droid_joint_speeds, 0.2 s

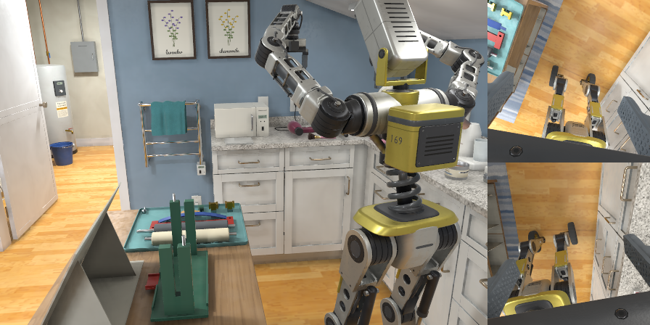R joints 125 50 -87 98 -62 115 -125, 379 -238 482, 0 0 -100, 0 -100 0, 110. L joints 128 21 -95 59 -63 115 -137, 474 149 539, 0 0 -100, 0 -100 0, 110. Torso joints 467. Base. Camera -905 798 635, 91 -30 -28, -32 -95 -2

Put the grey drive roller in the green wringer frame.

[0.00, 0.00, 0.00, 0.01, 0.00, 0.00, 0.01, 0.00, 0.01, 0.03, 0.01, 0.05, 0.01, 0.00, 0.03, 0.00, 0.000, 0.223, 0.009, 0.32]
